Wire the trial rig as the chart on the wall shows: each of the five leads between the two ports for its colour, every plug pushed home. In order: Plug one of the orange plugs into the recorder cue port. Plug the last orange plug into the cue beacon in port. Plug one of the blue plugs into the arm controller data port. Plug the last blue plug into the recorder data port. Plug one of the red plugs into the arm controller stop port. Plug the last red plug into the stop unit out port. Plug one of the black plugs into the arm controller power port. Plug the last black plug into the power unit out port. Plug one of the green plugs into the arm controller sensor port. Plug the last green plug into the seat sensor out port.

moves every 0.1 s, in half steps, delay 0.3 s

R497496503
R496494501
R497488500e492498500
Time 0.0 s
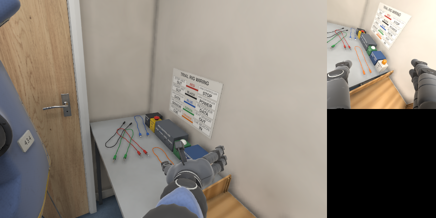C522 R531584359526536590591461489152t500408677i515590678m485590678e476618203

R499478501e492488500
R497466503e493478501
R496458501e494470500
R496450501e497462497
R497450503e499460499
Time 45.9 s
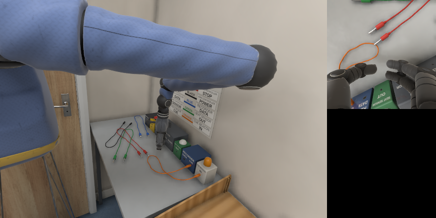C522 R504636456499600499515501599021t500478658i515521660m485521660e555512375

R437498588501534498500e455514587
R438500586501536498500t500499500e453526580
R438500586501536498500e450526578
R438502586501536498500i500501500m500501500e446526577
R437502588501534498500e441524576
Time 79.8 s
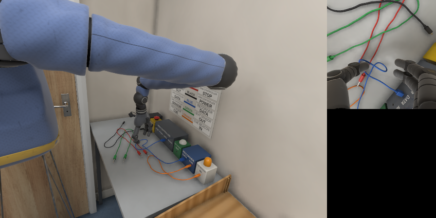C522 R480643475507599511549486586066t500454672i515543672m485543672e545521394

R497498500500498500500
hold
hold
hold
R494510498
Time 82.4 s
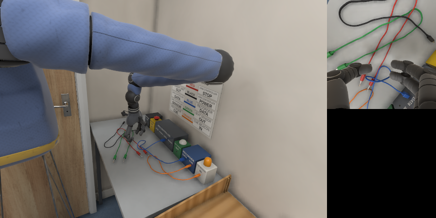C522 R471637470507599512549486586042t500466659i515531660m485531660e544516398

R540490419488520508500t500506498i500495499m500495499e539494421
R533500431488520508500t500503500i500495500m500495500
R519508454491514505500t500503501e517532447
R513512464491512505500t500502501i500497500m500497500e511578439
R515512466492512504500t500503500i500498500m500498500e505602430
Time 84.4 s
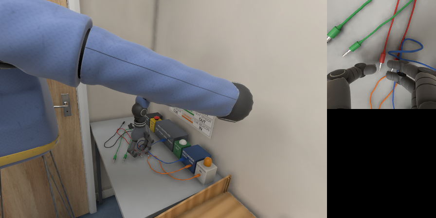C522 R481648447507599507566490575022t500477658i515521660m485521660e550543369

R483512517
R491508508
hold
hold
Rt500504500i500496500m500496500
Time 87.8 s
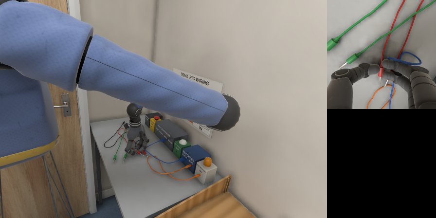C522 R476643452506600507555491583004t500485659i515510661m485513661e548540377

R500452557491434505500
R505476589493426502500e481452565
R505498602496426502500e472420585
R508508604499430502500e463390596
R511512604500432500500e458406587
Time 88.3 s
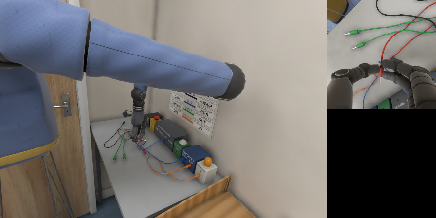C522 R476631465500600500500500600004t500485659i515510660m485513661e548522389

R520520596503440500500e462456567
R534538579503456500500e474502538
R542550557503474500500e485538519
R539540537503490500500e495542503
R524532514
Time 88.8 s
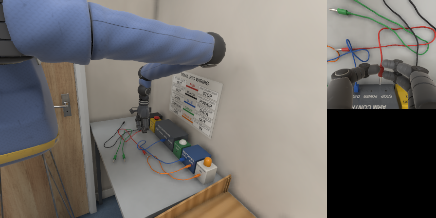C522 R481637489500600499451501587004t500485659i515510660m485513661e537505411

R509512505
hold
hold
hold
hold
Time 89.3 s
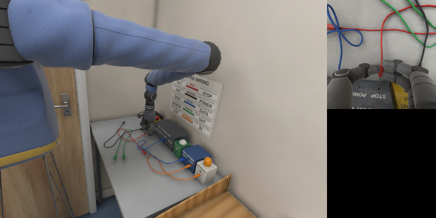C522 R488644495500600500447500585004t500485659i515510660m485513661e536511411

hold
R498500499
hold
hold
hold
R499496502
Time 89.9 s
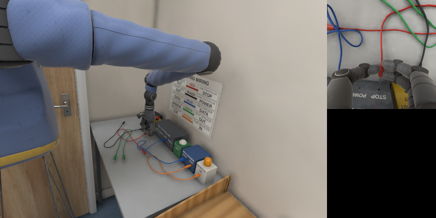C522 R488644494500600500447500585004t500485659i515510660m485513661e536511411

R503496503501500498500
R505494504503500497500
R506492505503502497500
R506494505
R507498503
R506498505
R508498506
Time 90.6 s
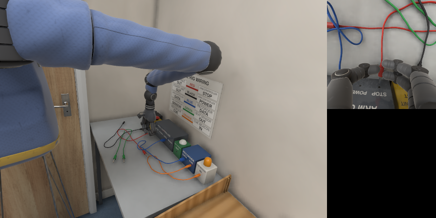C522 R489643495502600501448500585004t500485659i515510660m485513661e537510411

R508496506500498500500
R506496505500496500500
R506498505501496498500
R506498505501496498500
R508496506
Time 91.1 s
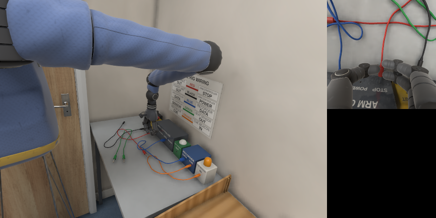C522 R492643497501600501447500585004t500485659i515510660m485513661e537510411

R508496506498498499500
R509496508
R508496509
R509496508
R511496509
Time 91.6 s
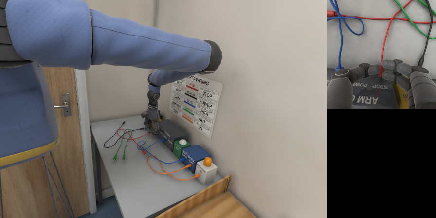C522 R494643498502600501445500583004t500485659i515510660m485513661e536510411

R512496510
R515496510
R517496511
R517496511
R515496510
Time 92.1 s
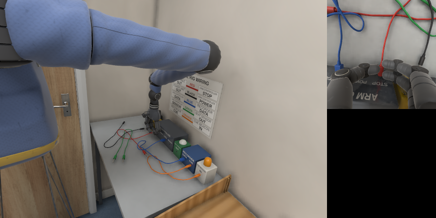C522 R496643499502600501445500583004t500485660i515510661m485513661e536510411

R514496509
R497498500
R497496500
hold
hold
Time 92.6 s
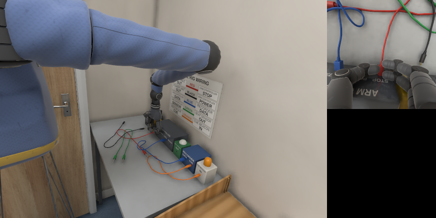C522 R498643500502600501444500583004t500485660i515510661m485513661e536510411

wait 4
R497496500t500513492i500490494m500489494
Rt500504497i500496498m500496498
Rt500499500i500501500m500501500
Rt500498500i500502500m500502500
Rt500496500i500504500m500504500
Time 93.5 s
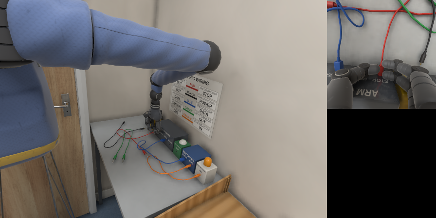C522 R497643500502600501445500583004t500485660i515510661m485513661e536510411

Rt500495500i500505500m500505500
Ri500507500m500506500
Rt500499499m500506499
Ri500503499
hold
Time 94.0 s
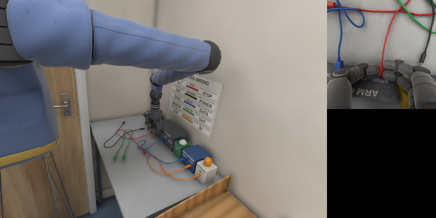C522 R497643500502600501445500583012t500480660i515514661m485516661e536510411

R498500499
R497502497500498500500
R495506496502496501500
R495508496500496503500m500500501
R495508496499496502500m500498500
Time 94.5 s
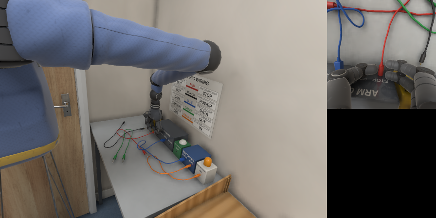C522 R497644500502600501444500583017t500480659i515518660m485521660e536510411

R494504498m500497500
hold
hold
Rt500504500i500496500m500496500
R498498499t500505500i500495500m500495500
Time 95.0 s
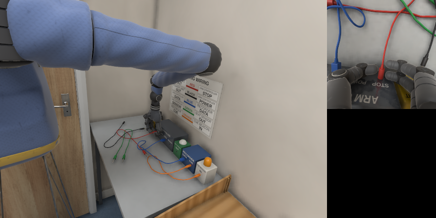C522 R497646499501600501442500581016t500480659i515518660m485518660e537511411

hold
Rt500504500i500495500m500501500
Rt500498500i500495500m500501500
Ri500498500
Rt500505497i500496498m500494498
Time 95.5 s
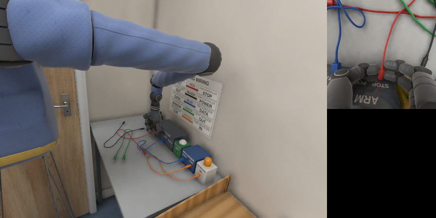C522 R497645499501600501442500581009t500483659i515513661m485517660e537511411

Rt500512493i500492494m500489495
Rt500516491i500488493m500486493
Rt500512493i500490495m500489495
Rt500512493i500490495m500489495
hold
Ri500489494m500488494
Rt500513492
hold
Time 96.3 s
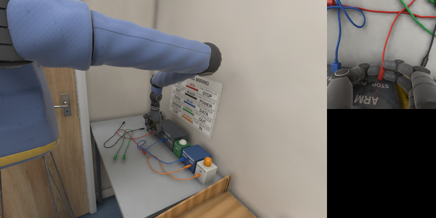C522 R497646499501600501442500581005t500486658i515512659m485515660e537511411

R497496500m500487494
Rt500514492i500488494
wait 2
R500496503
R505496504
R508498506
R512498507
R514496509
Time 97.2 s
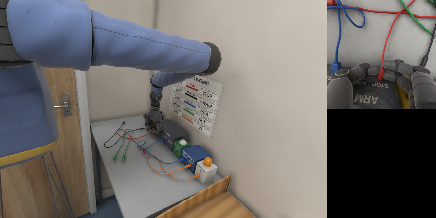C522 R497645499501600501442500581005t500486658i515512660m485515660e537511411

R515496510
R517496511
R497498500
hold
hold
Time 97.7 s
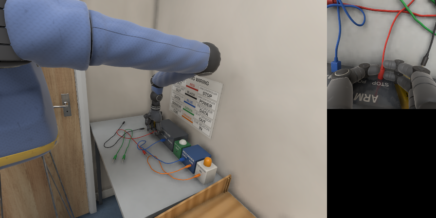C522 R497645499501600501442500581005t500486658i515512660m485515660e536512411

R500496500
hold
hold
R498496499
R496496499
hold
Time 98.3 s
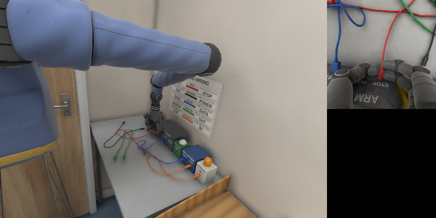C522 R497646499501600501442500581005t500486658i515512660m485515660e537512411

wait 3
Rt500511494i500491495m500489495
Rt500502498i500499498m500497498
Rt500493501i500507500m500505500
R498498499t500492501i500508500m500505500
Rt500493501i500508500m500505499
Rt500497500i500504500m500503500
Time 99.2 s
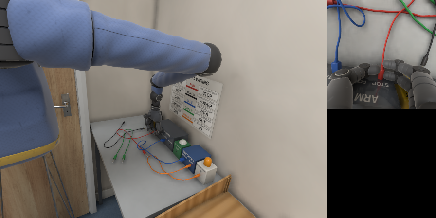C522 R497645499501600501442500581009t500484658i515514660m485516660e537512410

Ri500501500m500501500
R494492501m500501500
R482466493
R469438480500498500500t500498500i500502500m500503500
R457432458499488502500e516456480
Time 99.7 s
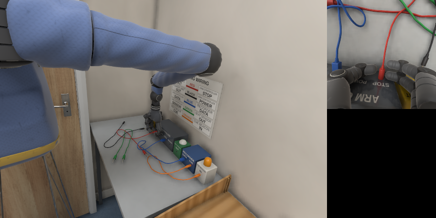C522 R497645499501600501442500581021t500478658i515521660m485521660e537512410

R452442435499474504500t500496500i500504500m500504500e524458468
R464464417498454509500t500494500i500507500m500506500e533472450
R478482403498440512500t500497500i500504500m500503500e540478435
R485492398500432513500t500491500i500509500m500509500
R485492398501430514500t500497500i500502500m500502500
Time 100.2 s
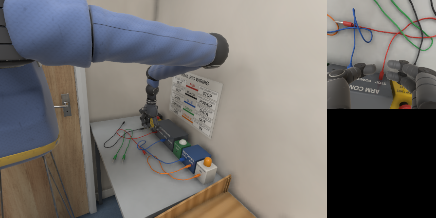C522 R488631488499600502431498572027t500475658i515524660m485524660e543501402

R485494395503432515500t500492503i500510505m500510505
R483496397503434515500t500497503i500502500m500502500e535490418
R485522413504444514500t500494504i500509508m500509508
R489548434504456511500t500493509i500508509m500508509
R493556464502474507500t500493509
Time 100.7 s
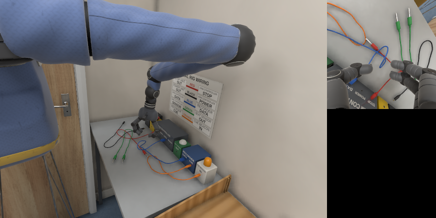C522 R483629457486599499402486511047t500465661i515534663m485535663e554497381

R496548489t500494507e501530496
R497526500
hold
hold
R498498499t500502498
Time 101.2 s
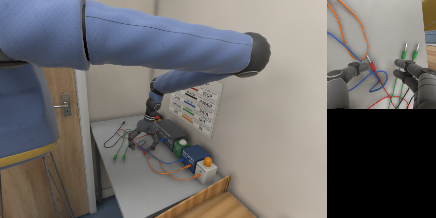C522 R482641448481598498402481489065t500456671i515543672m485543672e555504375

R497502500t500501498
R498512499t500500499
R495520496
R488520493
R478512490
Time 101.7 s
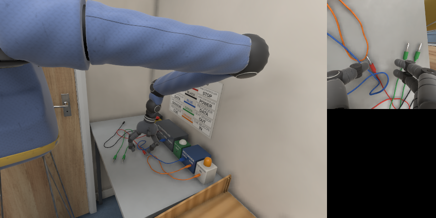C522 R482642448481598498402481490064t500457670i515543672m485543672e555505375

R473504491
R474500497
R484498513
R494498526t500500501
R487498523
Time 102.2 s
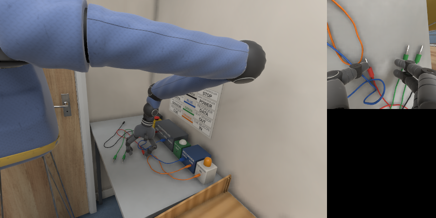C522 R477646446481598498402481490064t500456670i515543672m485543672e555509377

R472498509
R461498494e494506513
R456498488e496504512
R456496485e494504513
R459494484t500503497i500497495m500497495e497508507
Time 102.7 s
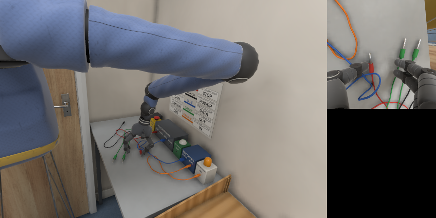C522 R472646449481598498402481490065t500456671i515543672m485543672e553510382

R481474492t500504497i500498500m500498500e503488497
R501454498t500509497i500495499m500495499
R514452501t500502495i500495492m500495492
R516460500t500505491i500492490m500492490
R513470500t500505495i500501500m500501500
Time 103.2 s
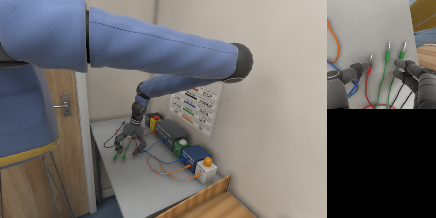C522 R465642446481598498402481490059t500459668i515540670m485541670e552507384

R509480502t500506498i500498501m500498501
Rt500497500i500498497m500498497
R499496502t500497497i500498494m500498494
Rt500499497i500499496m500499496
Rt500502498i500498499m500498499
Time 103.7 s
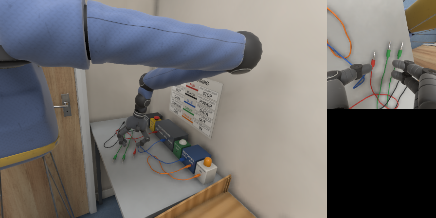C522 R469634447481598498402481490044t500468661i515534665m485535665e554502381

Rt500503500i500498500m500498500
Ri500497499m500497499
R498498499501496498500t500502500i500500501m500499500
R498496499504478498500i500499500
R498496499507458498500i500500501
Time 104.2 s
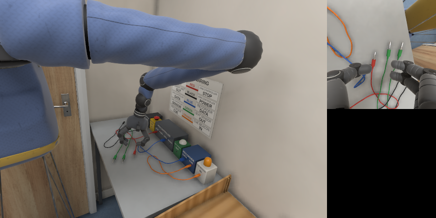C522 R469634447481598498402481490042t500467659i515531660m485531660e554502381

R500496497511438496500t500502499i500498499m500498499e496478512
R500496497514424496500t500502500i500498500m500498500
R500496497514418496500t500503499i500497499e496474512
R501496496514416496500t500502501i500498501m500498501e493468515
R501496496513416497500t500502499i500498499m500498499
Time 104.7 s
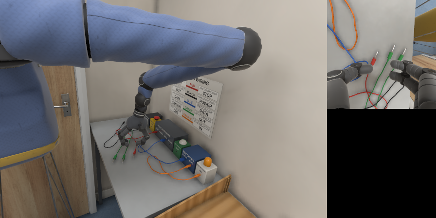C522 R470634446484599498413485453038t500469658i515530660m485529659e552497384

R499496494511416496500t500501500i500499500m500498500
R500496497511416496500t500501499i500498499m500498499e489476517
R501496498509416495500t500501501i500499501m500499501
R500496497509416495500t500502500i500498500m500498500
R501494496508416496500t500501501i500499501m500499501e490470515
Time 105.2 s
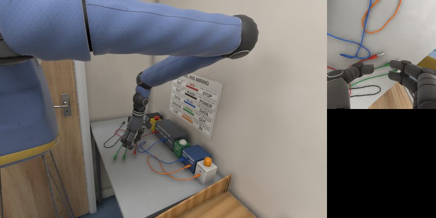C522 R470633445488599499475496403033t500472658i515527659m485527659e550489389

R501498496507416495500t500502499i500498499m500498499
R500496497507416495500t500501500i500499500m500499500
R499498494505416494500t500502499i500498499m500498499e503514497
R503498497505416494500t500501501i500499501m500499501
R501502496504416495500t500502500i500498500m500498500
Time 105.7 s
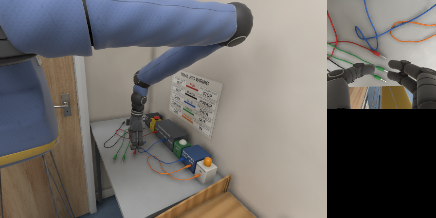C522 R471633444494600499560503420028t500474658i515525660m485525659e546482394

R500502497502416494500t500501501m500499501
R498512499501422496500t500502499i500498499m500498499e502530501
R498522499501432496500t500499500i500500501m500500501e508546493
R500534497500460497500t500500501m500499500e504536501
R500536500501488498500t500500501i500500501m500500501
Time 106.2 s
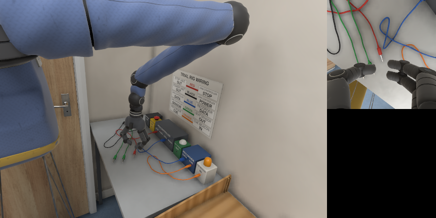C522 R473634443499600500599501487024t500476658i515523660m485523660e546485396

R497524500
R496506499500500500500
hold
hold
R497518503i500499499m500499499
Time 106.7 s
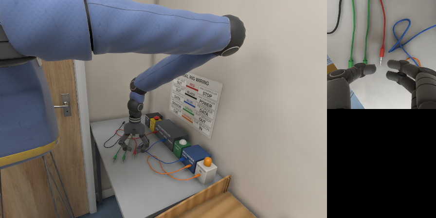C522 R473642443500600500600500505024t500476659i515523661m485522661e546491397

R497536507
R498534519t500503499i500498499m500497499
R499522530t500501500i500500501m500499500
R498510534t500503498i500498499m500498499
R498504534t500499500i500500501m500500501
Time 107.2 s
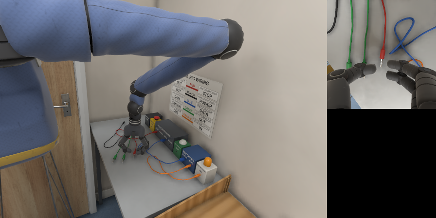C522 R473647445500600500600500505022t500477659i515522660m485521660e545496399

R499506527t500500501i500499500
R498512519t500500501
R498508512
hold
Rm500500499
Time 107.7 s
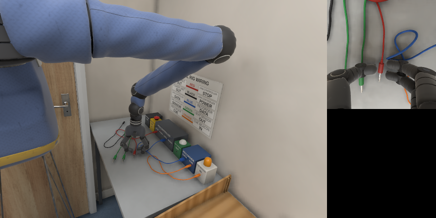C522 R473650452500600500600500505021t500478659i515521660m485521660e542499403

Rt500504500i500496500m500495499
Rt500505500i500495500
Ri500495500m500495500
Rt500504500i500495500m500495500
Rt500503500i500495500m500495500
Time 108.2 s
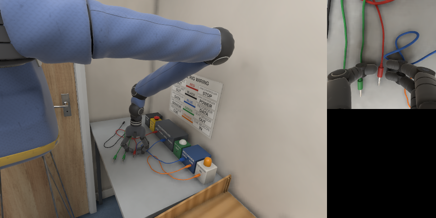C522 R473651453500600500600500505014t500481659i515517660m485517660e542499403

Rt500503500i500495500m500495500
Rt500499500i500495500m500501500
Ri500495500m500501500
Rt500500499i500500499m500499499
Rt500505497i500498498m500496498
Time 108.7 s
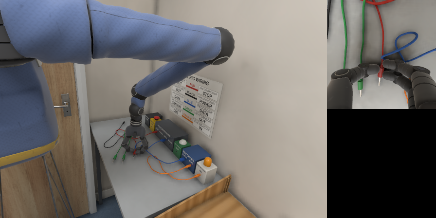C522 R473651453500600500600500505005t500484659i515511660m485513660e542499403

Rm500495498
Rt500505498
Ri500497498
Rt500506497m500495498
Ri500496498
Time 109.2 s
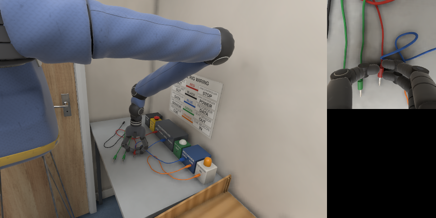C522 R473651453500600500600500505005t500484658i515510660m485513660e542500403

Rt500507497m500494498
hold
R497494500500502500500t500508496i500494497m500493497
R493470497500516500500
R487442494500534500500
R484420495500552500500t500509495i500493496m500491496e507456485
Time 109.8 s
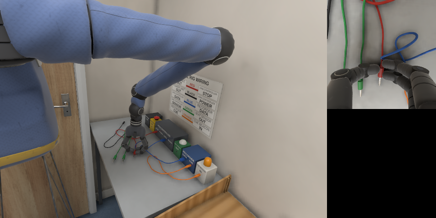C522 R473651453500600500600500505004t500485659i515510660m485513660e542499403

R483416499500566500500e504452488
R485436516500578500500t500510494i500492496m500491495e502474494
R490464531498586499500
R496488540497590500500
R496498546500590500500t500512493i500491495m500490495
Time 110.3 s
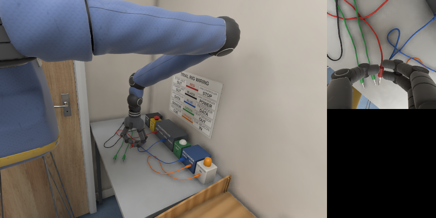C522 R470633453500600501592500460004t500485659i515510660m485513661e544489400

R496500546500590500500
R496500546500590500500m500489494
R498502544501590498500t500513492i500490494m500488494e491530518
R498502544501590498500
R496502546500590500500
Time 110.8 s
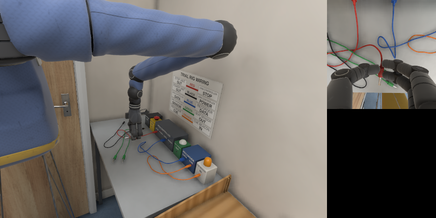C522 R469631464499600500529500404004t500485659i515510660m485513661e542497403

R498502544500590500500t500514491i500489493m500487493e488530518
R496502546501590498500
R498502544501590498500
R496500546501590498500t500515490i500488492m500486492e484518520
R498504544500590500500e478494531
